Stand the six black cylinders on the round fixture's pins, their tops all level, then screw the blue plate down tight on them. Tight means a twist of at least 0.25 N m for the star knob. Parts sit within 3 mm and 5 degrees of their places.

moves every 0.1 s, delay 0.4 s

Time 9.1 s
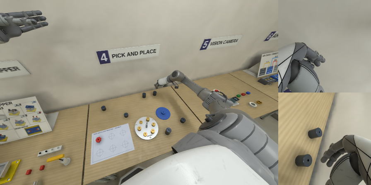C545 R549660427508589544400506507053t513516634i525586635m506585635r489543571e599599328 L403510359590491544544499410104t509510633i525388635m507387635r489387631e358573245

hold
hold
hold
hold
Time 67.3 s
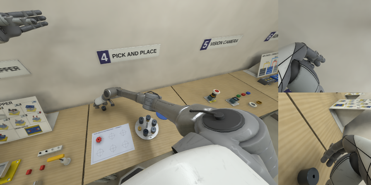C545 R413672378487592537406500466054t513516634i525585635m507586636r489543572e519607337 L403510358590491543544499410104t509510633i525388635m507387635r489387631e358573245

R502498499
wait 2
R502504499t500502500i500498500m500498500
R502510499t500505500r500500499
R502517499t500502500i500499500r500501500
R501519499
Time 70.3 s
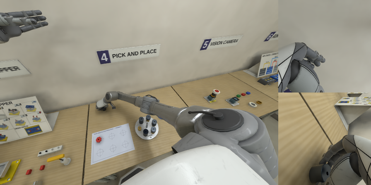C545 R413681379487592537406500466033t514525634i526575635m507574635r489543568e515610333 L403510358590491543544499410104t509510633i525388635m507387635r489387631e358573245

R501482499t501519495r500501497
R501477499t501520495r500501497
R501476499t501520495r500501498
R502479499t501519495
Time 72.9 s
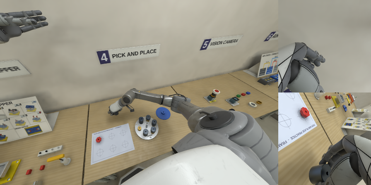C545 R454665354482592535411501454033t514525634i525575636m507573635r489547560e568612335 L403510359590491543544499410104t509510633i525388635m507387635r489387631e358573245

R550496470500495499500t500520495e545482486
R547497472499495499500t500520495
R543498475499496500500t500520495
R537500478499497500500t500520495
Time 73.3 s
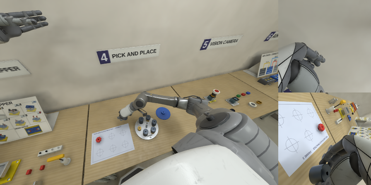C545 R477664341480592533415501447033t514525634i525575636m507573635r489547560e588608329 L403510359590491543544499410104t509510633i525388635m507387635r489387631e358573246

R530503482499497499500t500520495
R520505488t500520495
R512507492500498500500t500520495
R506506496500499500500t500520495
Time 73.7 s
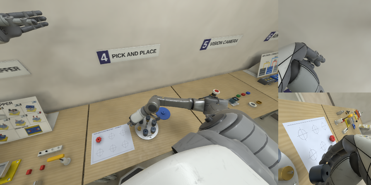C545 R493663332478592531418500443033t514525634i525574636m507573635r489547560e605601322 L403510359590491543544499410104t509510633i525388635m507387635r489387631e358573246

Rt500520495
Rt500520495
Rt500520495
Rt500520495
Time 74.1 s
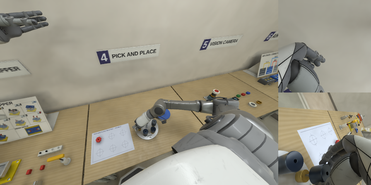C545 R499666329478593531420500440033t514525634i525574636m507573635r489547560e610599318 L402510359590491543544499410104t509510633i525388635m507387635r489387631e358573246

Rt500520495
Rt500520495
R499500498t500520495
Rt499520495
Rt499520495
Rt499520495
Rt499520495
R500499499t499520495
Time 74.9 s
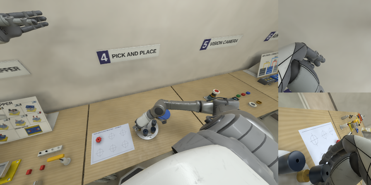C545 R498666329478593530420500441033t514525634i525574636m507573635r489547560e610599318 L403510359590491543544499410104t509510633i525388635m507387635r489387631e358573246

R500502499t499520495
R501504500499500500500t499520495
R501505499t499520495
R500504499t499520495
R500505499t499520495m500492498
R500506498t499520495
R500507498t499520495
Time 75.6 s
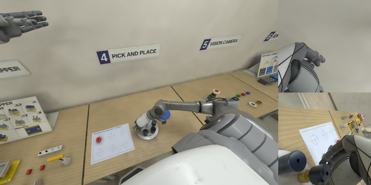C545 R499668329478593529420500441033t514525634i525574636m507573635r489547560e610600318 L403510359590491543544499410104t509510633i525388635m507387635r489387631e358573246

R500507499t499519495i499489497m500491497
R501505499t499519495
R501503499t499520495
R500501499t499520495
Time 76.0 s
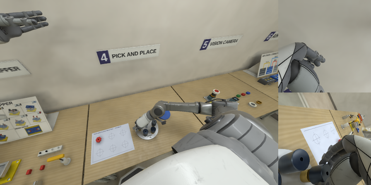C545 R498671329478593529420500440033t514525634i525575636m507574636r489547560e609601317 L403510359590491543544499410104t509510633i525388635m507387635r489387631e358573246

Rt499520495
Rt499520495
Rt499520495
Rt499515496i499492498m500494498
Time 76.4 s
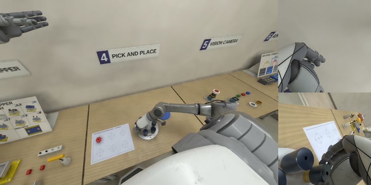C545 R499673329478593529420500441033t514525634i526574635m507573636r489547560e609602317 L403510359590491543544499410104t509510633i525388635m507387635r489387631e358573246

Rt500505499i500497499m500498499
Rt500499500i500501500m500501500
hold
Ri500501500m500501500
Rt500499500i500501500m500501500
Rt500498500i500503500m500503500
Rt499494500i500506500m500508500r500499503
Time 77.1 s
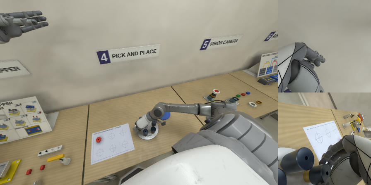C545 R498673329478593529420500441037t514523634i526576635m507575636r489547560e609602317 L403510359590491543544499410104t509510633i525388635m507387635r489387631e358573246

Rt499495500r500499506
Rt500498500m500504500r500499506
Rt500501500r500499506
R500496499r500498505
R500491499
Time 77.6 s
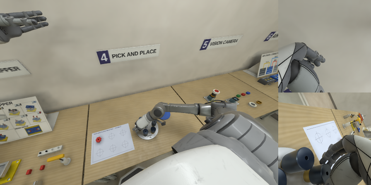C545 R498673329478593529420500441049t513518634i526582635m507583636r489545565e609602317 L403510359590491543544499410104t509510633i525388635m507387635r489387631e358573246

R500485499
R501479499t500499500i500502500m499501500r500500501
R502473500499504500500t500497500i500503500m499503500e504484509
R505470503497508500500
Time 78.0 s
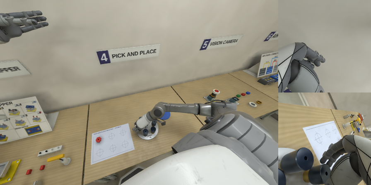C545 R498671329478593529420500440048t513519634i526582635m507583636r489543571e609602317 L403510359590491543544499410104t509510633i525388635m507387635r489387631e358573246

R515470511496511499500
R527476519495513499500
R535490525495515499500
R540504528496515499500
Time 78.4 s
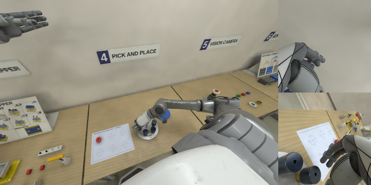C545 R500661330480593529416499445052t513517634i526585635m506585636r489543571e612595320 L403510359590491543544499410104t509510633i525388635m507387635r489387631e358573246

R541511529496515498500
R541513530496515498500
R540513530496515499500
R540513529496515499500
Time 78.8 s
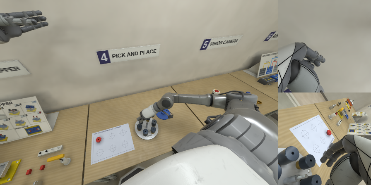C545 R513656339487596526407497463053t513516634i526585635m506586636r489543571e621584316 L403510359590491543544499410104t509510633i525388635m507387635r489387631e358573246

R541513529496516498500
R540513528496515498500
R537513526497514498500
R534513525497513498500
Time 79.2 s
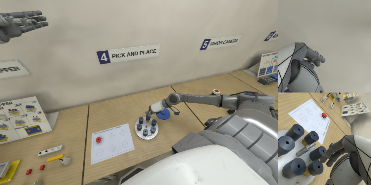C545 R530661352493598521401497484053t513516634i526585635m506586636r489543571e626580310 L402510359590491543544499410104t509510633i525388635m507387635r489387631e358573246

R529513520497511498500
R523512516498509499500
R515512510499507499500
R509511505499505499500
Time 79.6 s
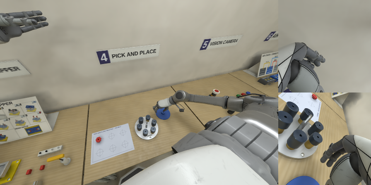C545 R546667364499599515400499505053t513516634i526585635m506586636r489543571e628581306 L402510359590491543544499410104t509510633i525388635m507387635r489387631e357573246

R503506501500503499500
hold
hold
hold
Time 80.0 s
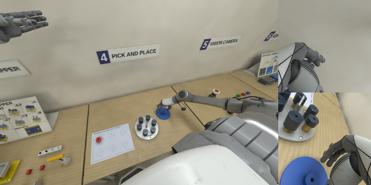C545 R553673369502599512401500515053t513516634i526585635m506586636r489543571e628584305 L402510359590491543544499410104t509510633i525388635m507387635r489387631e357573246

R500504498t501504500i499497500m500496500
R500510498t500506500m500497499r500500499
R500517499t500502500i500499500m500499500r499500500
R500519499t500502500i500499500m500498500r499500500
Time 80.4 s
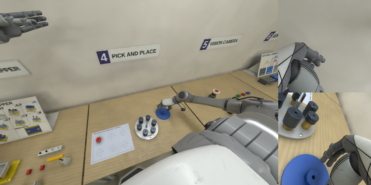C545 R553673369502599512401500517053t513516634i526585635m506586636r489543571e628584305 L402510359590491543544499410104t509510633i525388635m507387635r489387631e358573246

R500516499t500499500m500499500r500500501
R499510498r501500500
R500504498
hold
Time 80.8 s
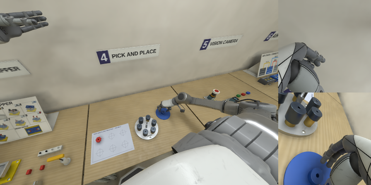C545 R554680369502599512401500516047t514520634i526583635m506583635r489543571e626589304 L402510359590491544544499410104t509510633i525388635m507387635r489387631e358573246

hold
Ri500499500
Rt500501500i500498500m500498500
Rt501505500i500495500m500495500
